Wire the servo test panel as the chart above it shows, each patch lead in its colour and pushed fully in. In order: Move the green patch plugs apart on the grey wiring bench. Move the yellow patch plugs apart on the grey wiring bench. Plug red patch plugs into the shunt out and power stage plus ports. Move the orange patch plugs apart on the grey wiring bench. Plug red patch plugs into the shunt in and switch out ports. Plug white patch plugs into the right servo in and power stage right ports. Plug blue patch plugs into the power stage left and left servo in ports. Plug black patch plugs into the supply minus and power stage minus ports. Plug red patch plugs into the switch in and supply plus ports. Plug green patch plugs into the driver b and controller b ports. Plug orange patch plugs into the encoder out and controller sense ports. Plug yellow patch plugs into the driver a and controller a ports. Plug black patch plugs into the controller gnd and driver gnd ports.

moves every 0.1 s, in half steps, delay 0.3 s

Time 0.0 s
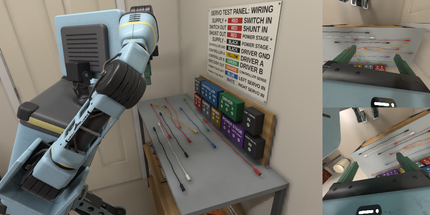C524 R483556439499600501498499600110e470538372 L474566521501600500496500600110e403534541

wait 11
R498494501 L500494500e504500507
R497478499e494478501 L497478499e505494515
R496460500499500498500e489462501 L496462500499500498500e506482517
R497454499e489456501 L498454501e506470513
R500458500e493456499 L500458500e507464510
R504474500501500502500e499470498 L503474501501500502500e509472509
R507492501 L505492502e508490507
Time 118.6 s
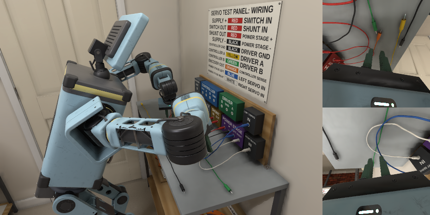C524 R538631410527592470583494556020e505570352 L502631501496590544400500492020e471563545

R528516440493522501500 L513518475500476500500
R519510462495514502500 L509510484500484500500
R510504482 L503506493
hold
R500500500
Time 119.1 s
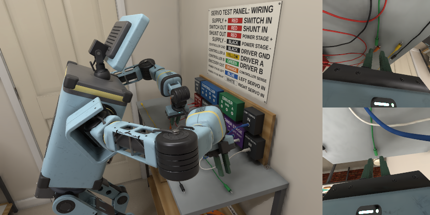C524 R547636392516590460593500536020e501573347 L506636493485590542406500467020e475569536

hold
R500502500
R501510498 L501506503500498500500
R501520494500502500500 L500512504500496500500
R502534490500504500500 L499520506500494500500
R503542488500504500500 L499526508500492500500e500508504
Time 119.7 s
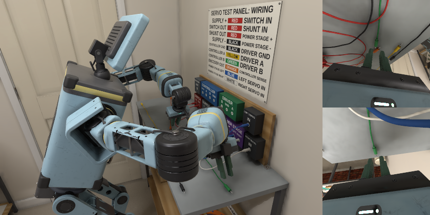C524 R548637390515590459594500535020e501574347 L506636493484590541406500465020e476569535

R500538489500504500500 L500532511500490500500
R497528492 L500532511500492500500
R491516496 L499528506498494499500
R486508496 L499522502
R486506496 L497518501
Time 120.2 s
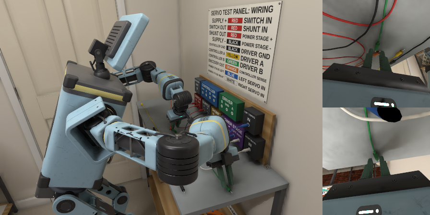C524 R548646388514590459595500532020e502577346 L506643495482590540409500459020e476572536

R489508495 L498514499
R495508498 L500510500
R498506499 L502508501
hold
hold
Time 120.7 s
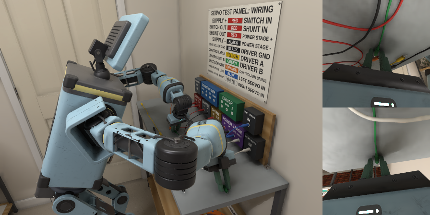C524 R545649386514590459595500532020e500578345 L506648496481590539410500457020e476575537

R500502500500500500480 L501500498500500500480
hold
hold
L500500500
hold
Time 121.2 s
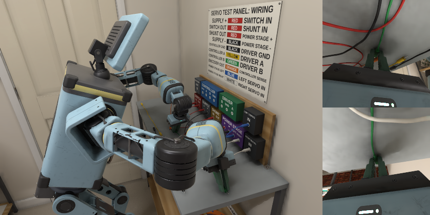C524 R545649386514590459595500532010e500578345 L506649496481590539410500457011e476576536

hold
R499492502 L501490498
R497478503 L500476496
R491456505 L495454491
R484440506 L490438487
R468432503 L482426481
R452432501e478484481 L473422477502502501500e486438487
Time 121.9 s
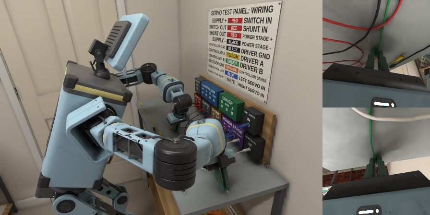C524 R544646387514590459595500532010e500578344 L506645495481590539410500457011e476575536

R437440499498498499500 L474426480500510500500e485430485
R431446503498494499500 L484432486499520497500e483440495
R448452523499486502500 L505442502497532497500e483456508
R474450545499478502500 L529448515498544495500e485468513
R503452569499468502500 L545452522499550493500
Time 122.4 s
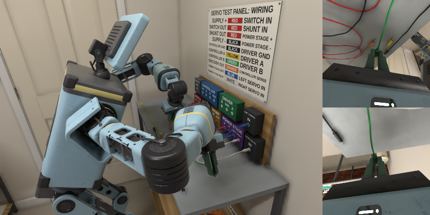C524 R532629388516590459594499534010e494575340 L501626490484590540408501462011e473561534

R521452586500458500500 L551452524497552492500
R531452594500454500500 L551456522497552492500
R534454598500454500500 L549464522497554492500
R535460600500452500500 L549470522498554490500
R534466602500452500500 L551474522498552490500
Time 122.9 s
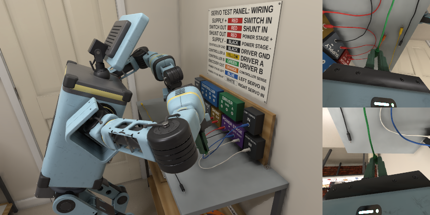C524 R531614406527590465578500562010e501564350 L511611495508592539400505507011e469552540

R534472602500452500500e528468565 L550476520497552492500
R535474605503450499500e523470562 L550478520497554492500
R534478607503450499500 L548482519497554492500
R534482607500450500500 L547488518497554492500
R535490609500448500500 L548496519497552492500
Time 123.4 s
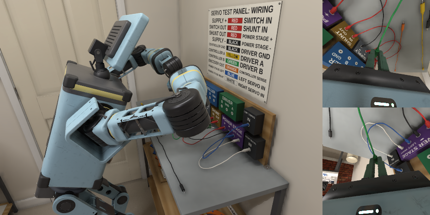C524 R539606431538590478548501588010e509557365 L523605500529591529414512550011e466551548

R535498609501448498500 L548500519498552490500
R534504607503450499500 L547502518498552490500
R533508600503452499500e516506559 L545504517497550492500
R533516584501462498500 L543514517498540495500
R533522565501470498500 L540522513500530496500
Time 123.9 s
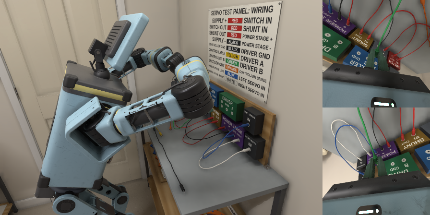C524 R549603460544590498503501600010e516554383 L536603505544590508449518584011e463556559

R529526539502482501500 L533524510500518496500
R523524517 L524522506
R515516506500498500500 L514516504
R508508501 L508508501500500500500
R504504500
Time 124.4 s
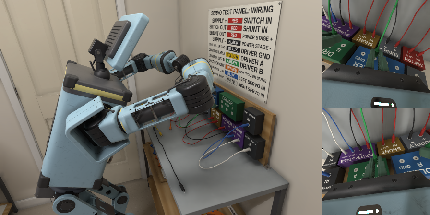C524 R557608478542590511475500597010e520558396 L547609508547588493475521595011e463565564

hold
L498500499
hold
hold
hold
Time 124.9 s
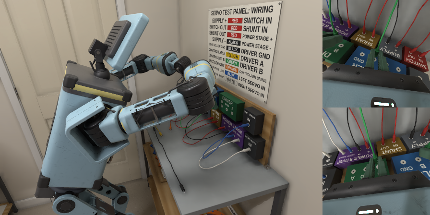C524 R558610479542590511475500597010e520559397 L548610508547588493475521595011e464566563

L502500501
R504498502 L505500502
R507498503 L510502502499502502500
R509498504 L512502503
R510498502 L511500505
R510498502 L509500504
R512500503 L510500502
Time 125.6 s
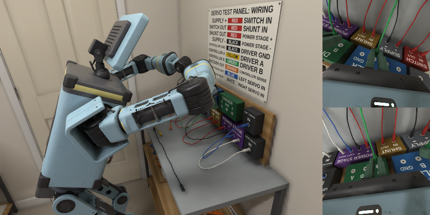C524 R559609479542590511475500597010e520559397 L549610509547588493476521595011e464566563

R512500503 L512500503
R512500503 L512500503
R514498504 L514500504
R515498505 L517498505
R517500505 L517498505
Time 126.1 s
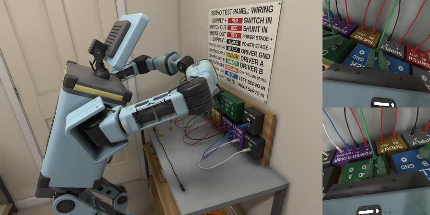C524 R562609479542590511475500597010e520560398 L551610509546589492476521595011e465567561

R517500505 L517498505
R522500505 L520498504
R524500506 L524498506
R524500506
hold
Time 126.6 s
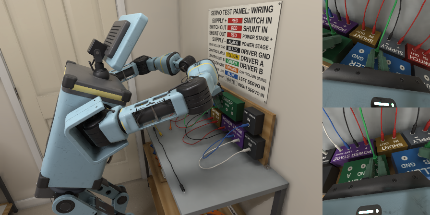C524 R563609480541591510475501597010e521560400 L553610510545589492476521595011e466568560

hold
hold
hold
hold
R510500502 L510498502
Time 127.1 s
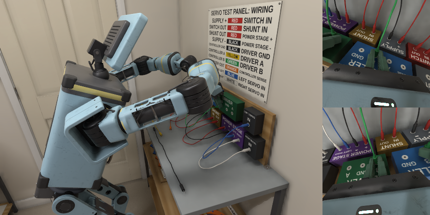C524 R564609480540591510475501597010e521560401 L554610510545589492476520595011e467568559

R504500502502500495510 L504498502500500496510
R502498501502500496509 L502498501500500496509
hold
hold
hold
R497494497 L496494500
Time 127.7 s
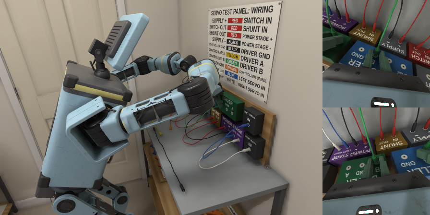C524 R564609481542590511475500597019e521560400 L555610510546588492476521595020e467568560

R491488496 L490486502500498500500
R478480499500506500500 L481480514502494501500
R468478503500514500500 L472480529501490503500
R458484510500528500500 L462486558503482503500
R452496514500540500500 L458496582503474503500
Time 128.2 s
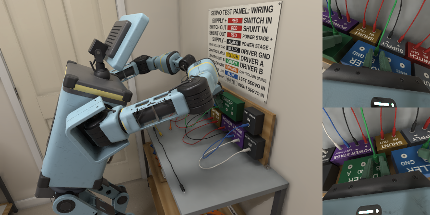C524 R563607480542590511475500597019e520559399 L553608511547588493475521595020e466567560

R445506520500548500500e490476552 L456506601504468506500
R444512523500552500500 L456514610504464506500
R444516523500554500500 L457516612504462506500
R442520523499556502500 L455522613504462506500
R442524523499556502500 L456524612504462506500e453498543
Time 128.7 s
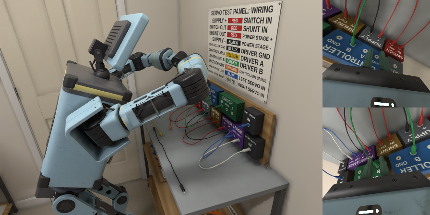C524 R551605483544590497508500600019e519554407 L543606530544590505454517587020e457564571

R439528524500556500500 L454530611504462506500e457502538
R439530524500554500500 L455532607504462506500
R439534524500554500500 L455536609506462507500
R441536525499554502500e476504564 L455538607506464507500
R439538526499556502500e473502562 L456538605505464504500
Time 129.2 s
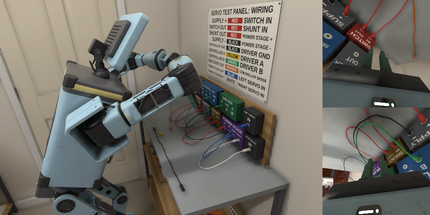C524 R533612490535590474560500580019e515554428 L530613563534591524424511564020e443565586

R439540526500556500500e478514556 L456540605505464504500
R438548527500556500500 L456544605504464506500
R440550526500554500500 L457548599504466506500
R440552526500554500500 L457550599505466504500
R443550525500550500500 L460546592505468504500
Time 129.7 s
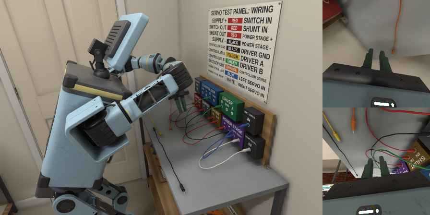C524 R519622497519590461590500544019e510557441 L519623589520591536408505538020e435569592

R448544523500544500500 L465540581505472504500e490512507
R462532516500532500500 L474528559503480503500
R478520510500520500500 L484516537502488501500
R489508504502510501500 L493508516502494501500
R495504502
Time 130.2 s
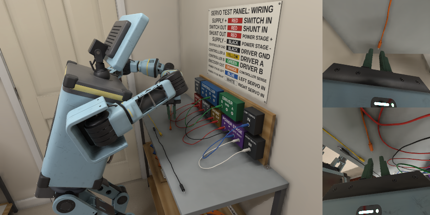C524 R503635504499590456600500499019e506568453 L508636614504590543400500509020e429575596

R500500500
hold
R500500500 L500502500
R500510500 L499508502
R499520497 L499520502
R498534495 L500534504500502500500
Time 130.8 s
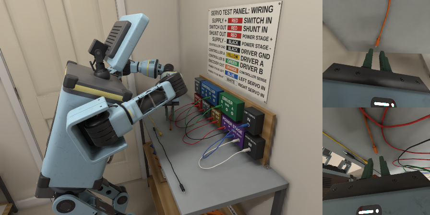C524 R502637504497590456600500494019e506569453 L507637616503590544400500506020e429576596

R498544495 L500544504
R500544496 L500542504500502500500
R499534497 L501536503
R498524499 L500524500500502500500
R500514500 L500514500
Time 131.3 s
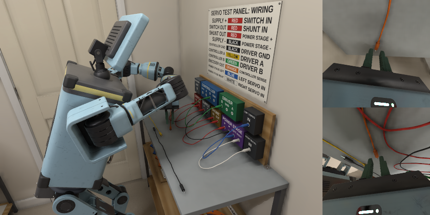C524 R501643503497590456600500494019e507572453 L507643617503590544400500507020e429579596

R500506500
hold
R500502500500500500481 L500500500500500500480
hold
hold
